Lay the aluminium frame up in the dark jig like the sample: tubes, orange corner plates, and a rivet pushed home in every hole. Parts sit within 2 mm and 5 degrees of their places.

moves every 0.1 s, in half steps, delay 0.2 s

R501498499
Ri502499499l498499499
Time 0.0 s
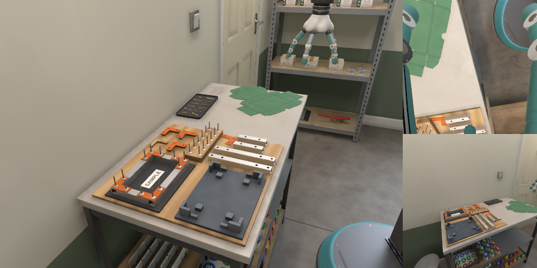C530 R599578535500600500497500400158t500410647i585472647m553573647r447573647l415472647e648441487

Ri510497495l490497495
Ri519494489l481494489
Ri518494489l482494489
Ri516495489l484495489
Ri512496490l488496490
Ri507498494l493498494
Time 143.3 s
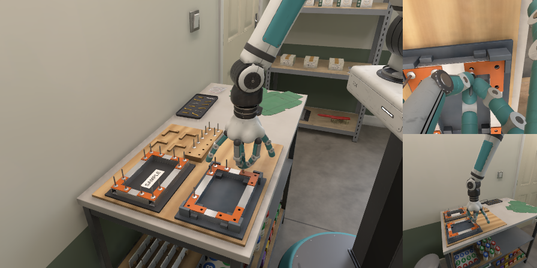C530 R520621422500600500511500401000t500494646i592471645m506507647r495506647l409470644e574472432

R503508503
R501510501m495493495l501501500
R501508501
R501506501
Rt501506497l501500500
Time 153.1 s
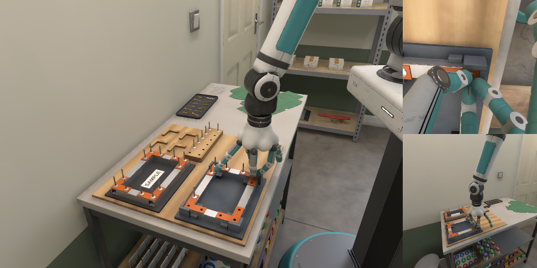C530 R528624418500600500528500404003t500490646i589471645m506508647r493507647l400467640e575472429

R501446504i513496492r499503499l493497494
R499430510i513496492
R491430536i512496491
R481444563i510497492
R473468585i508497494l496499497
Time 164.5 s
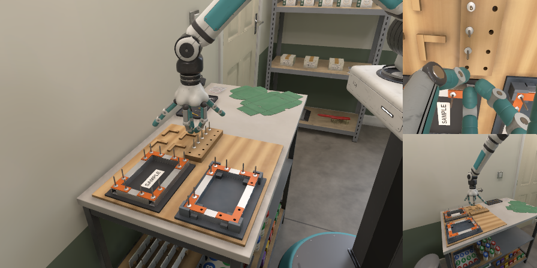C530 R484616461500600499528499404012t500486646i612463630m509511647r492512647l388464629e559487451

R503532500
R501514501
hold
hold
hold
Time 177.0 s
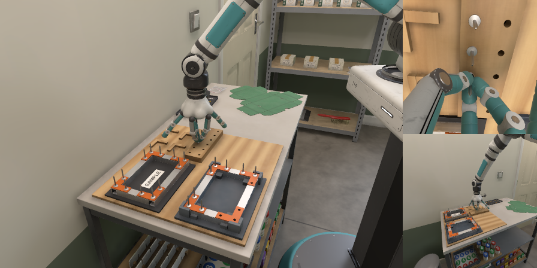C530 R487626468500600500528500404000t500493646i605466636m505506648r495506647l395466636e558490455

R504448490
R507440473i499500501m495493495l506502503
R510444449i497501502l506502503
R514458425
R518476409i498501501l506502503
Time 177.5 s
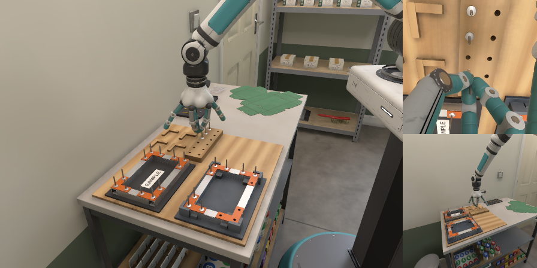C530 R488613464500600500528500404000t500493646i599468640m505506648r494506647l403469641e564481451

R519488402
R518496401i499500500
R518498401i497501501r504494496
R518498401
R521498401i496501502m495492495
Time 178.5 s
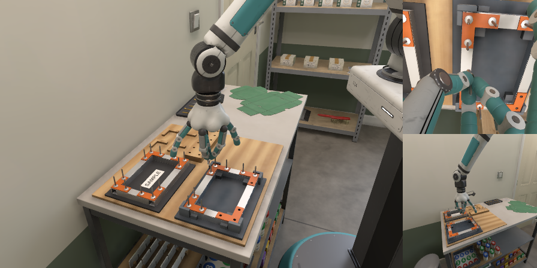C530 R497608410500600500528501404000t500493646i590471645m505505648r494505647l410471645e570477427

R519510408
R515516418
R513524435
R509528456
R507526479
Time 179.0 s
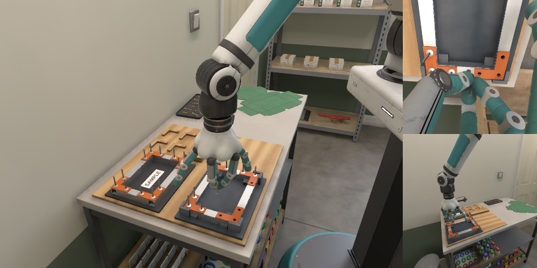C530 R501612385500600501528501404000t500493646i589471645m505505648r494505647l410471645e570481415

R504518493
hold
hold
hold
hold
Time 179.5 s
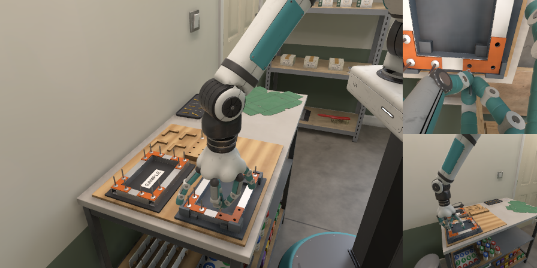C530 R502617380500600500528500404000t500493646i589471645m505505648r494505647l410471645e568484413

hold
R500498503
Rm493493495r504495497
hold
R503496503
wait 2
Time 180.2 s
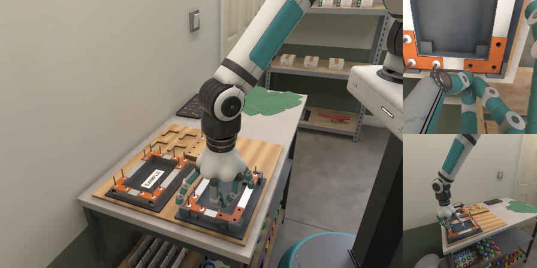C530 R502617380500600500528500404000t500493646i589471645m505506648r494506647l410471645e568484413

R504498501
R506500500
R506504500
R504508501m495492494r505495496
R503508503
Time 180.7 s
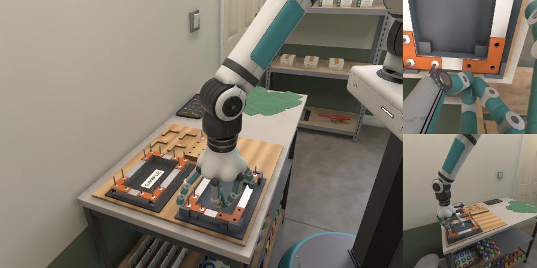C530 R502618380500600500528500404000t500493646i589471645m505506648r494506647l410471645e568484413

R503508503
R503508503
R501510501
R500510503
R500508503
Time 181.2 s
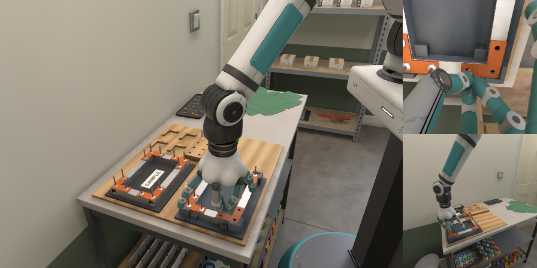C530 R503621380500600500528500404000t500493646i589471645m505505648r495506647l410471645e567485412

R501506501
R503508503
R503508503
R501508501
R501504501
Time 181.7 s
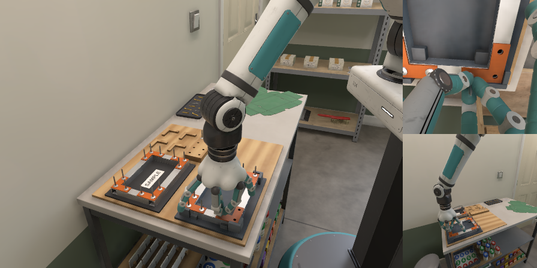C530 R502624381500600500528500404000t500493646i589471645m505505648r495506647l410471645e566487411

hold
hold
R503498503t500503498m497496498r502497498
R503496503t500499500m500499500r501500500
Rm500501500r500501500
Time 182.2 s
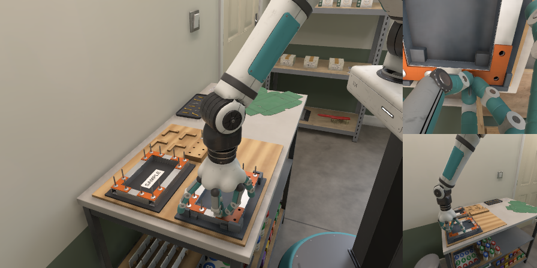C530 R502624380500600500528500404000t500493646i589471645m505505648r494506647l410471645e566487411

Rm500501499r500501500
R501498501t500499500m501501499r499501500
R501496501m501501499
R501482501t500495499i502500499m503504499r497504499l498500499
R501464501t500495500i511496494m503505500l488496493
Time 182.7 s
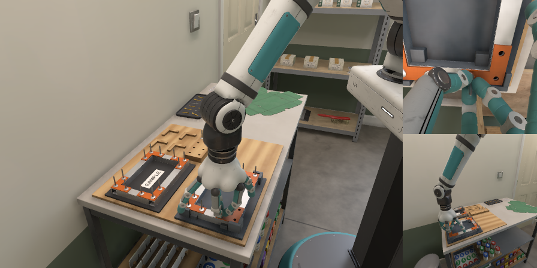C530 R502624380500600500528500404003t500490646i589471645m506507647r494507647l410471645e566487411

R501440504t500497500i516495491m502504500r498504500l484495491
R500422511l485495490
R498420537i512496491l488496491
R494430564i509497492l495498495
R490458588i507498494l497499497
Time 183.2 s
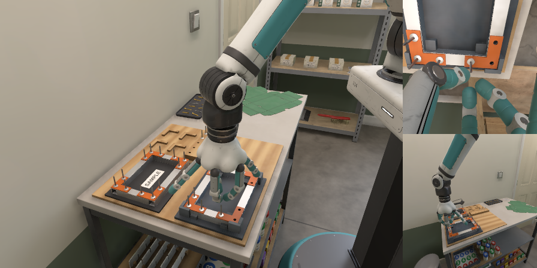C530 R502608384500600500528500404012t500486646i605466636m509511647r491511647l394466635e572478416

R489486603i505499496l496499497
R488498608l497499497
R488498608
R489498609l496499497
R491498611l496499497
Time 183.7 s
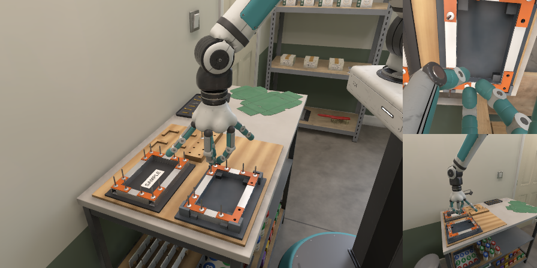C530 R498603411500600499528499404012t500486646i613464629m509511647r491511647l394466635e574473429

R489498609
R488498608l496498497
R487498609l496498496
R488498611
R489500609
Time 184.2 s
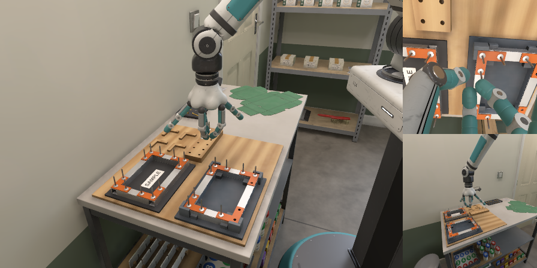C530 R495603440500600499528499404012t500486646i613464629m509511647r491511647l389464631e572473442

R488500608
R489504606
R491516602
R493548577
R495578548
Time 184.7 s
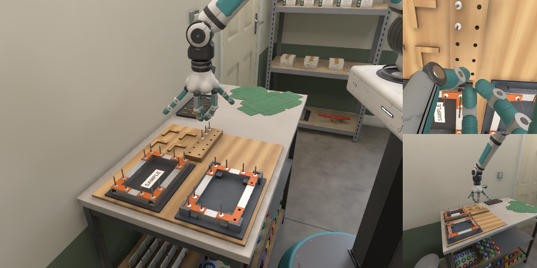C530 R492605470500600499528499404012t500486646i613464629m509511647r491511647l388463630e569477454

R499582521
R502570507
R503550500
R503534500
R503516500
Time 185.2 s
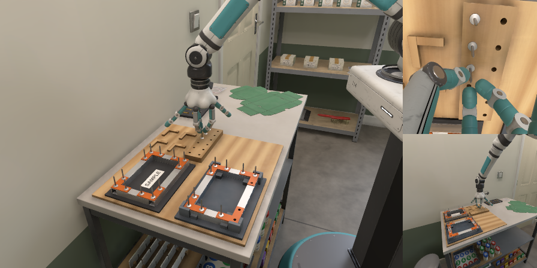C530 R491624476500600500528500404012t500486646i613464629m509511647r491511647l388463630e560488459

hold
hold
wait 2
R501498499
hold
hold
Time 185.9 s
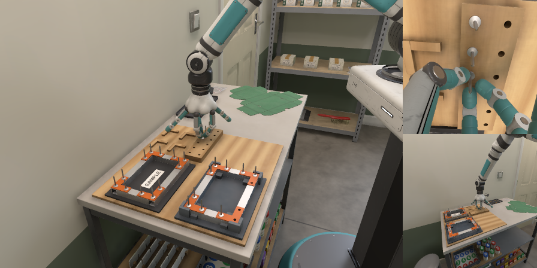C530 R491626476500600500528500404012t500486646i613464629m509511647r491511647l388463630e559489459

hold
Rt500503500m497497500r503497500l499500499
Rt500505500m496496500r503496500
Rm496495499r504496499
Rt500505500m496494500r504495499
Rt500505500m495494501r505494501
Rt500505500r505495502
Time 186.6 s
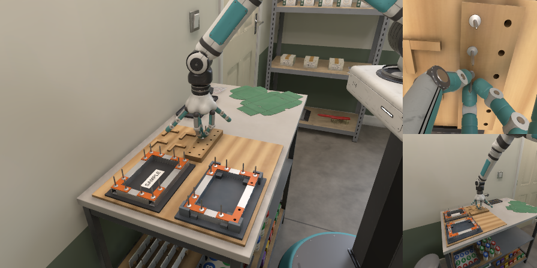C530 R491626476500600500528500404004t500491646i613464629m507508647r493508647l389464631e559489459

Rt500502498i499500501m497496496r502498498
Rt500505495i496501504m495493492r504495492l501500501
R501496501t500507494i494502505m495493492r505494491l505502504
R501486501i493502506m495494494r504495494l507502506
R503472500i494502505l507502505
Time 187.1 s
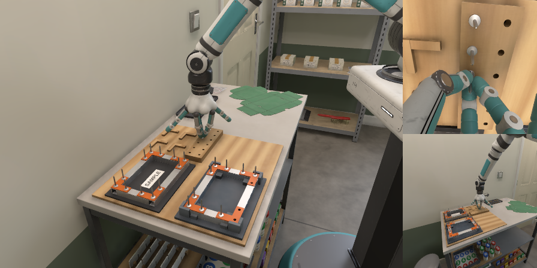C530 R491626476500600500528500404000t500492646i611464631m505506648r495506647l390464632e559489459

R504460499t500506497i494502505l506502505
R507448490i494502505l506502504
R514440477i494502504l506502504
R523440459i497501502l503501502
R534450439l504501502
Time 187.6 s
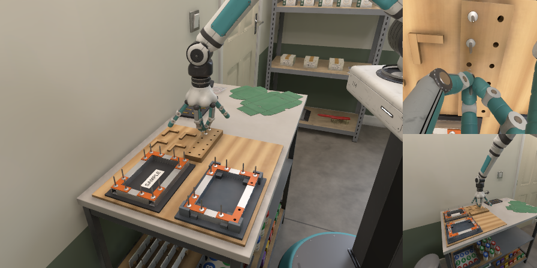C530 R492616474500600500528500404000t500493646i602467639m506506647r495506646l400467639e565482457

R542464421i497501502l504501502
R546476414
R546486411l504501502
R548494413
R548498413l504502502
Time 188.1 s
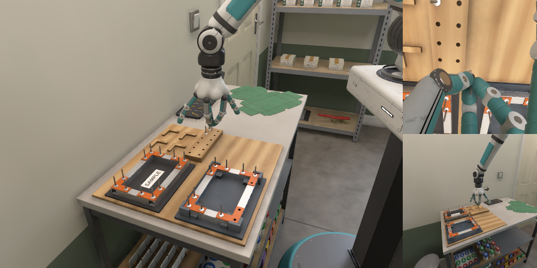C530 R502606455499600500528501404000t500493646i597469642m506506647r495506646l405469643e575471446

R548498413
R548500413
R548504413l502501501
R546510414
R545518419
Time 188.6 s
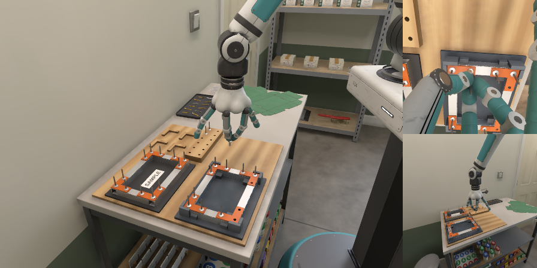C530 R514606430500600501528501404000t500493646i596469642m506506647r495506646l409471645e582466436

R538526431
R530534448
R519536469
R511530486
R506520497
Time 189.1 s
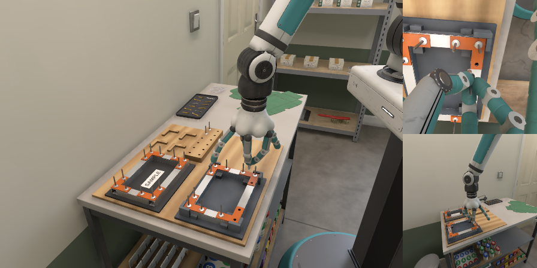C530 R524614411500600500528501404000t500493646i596469642m506506647r495506646l411471645e581468427

hold
hold
hold
R501498501
hold
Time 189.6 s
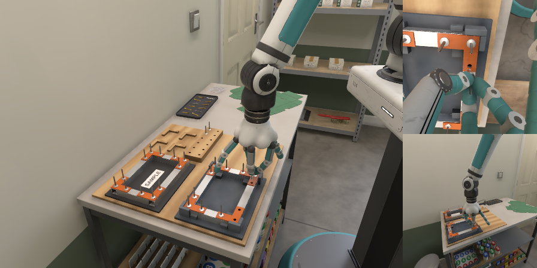C530 R525617410500600500528500404000t500493646i596469642m506506647r495506646l411471645e579470427

R501502501m496493496r504495497
R503508503
R503510503
R501508501
R501508501
R501510501
R503510503
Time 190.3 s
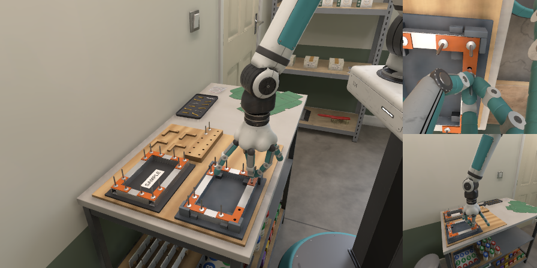C530 R525620410500600500528500404000t500493646i596469642m506506647r495506647l411471645e577471426

R503508503
R501508501
R501508501
R501508501
R501508501
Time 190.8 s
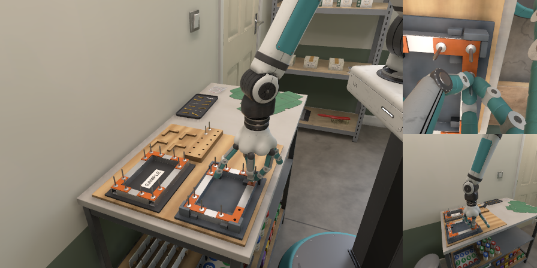C530 R525623410500600500528500404000t500493646i596469642m506506647r495506647l411471645e575473426

hold
R503500503
hold
hold
R501498501t500504498m496495497r503496497
